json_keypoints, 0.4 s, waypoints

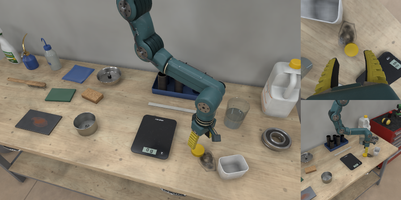R 231 -151 84, 1 0 -100, -64 -77 0, 70. Base. Camera 199 -655 824, -22 66 -72, 96 27 -5
{"arm": {"points": [230.8, -151.0, 203.7, 260.5, -116.4, 83.9, 202.5, -185.6, 83.6]}, "base": [0.0, 0.0, 0.000]}

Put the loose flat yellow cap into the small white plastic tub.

{"arm": {"points": [229.6, -152.2, 134.6, 258.9, -117.7, 14.8, 201.2, -186.4, 14.5]}, "base": [0.3, 0.0, 0.000]}
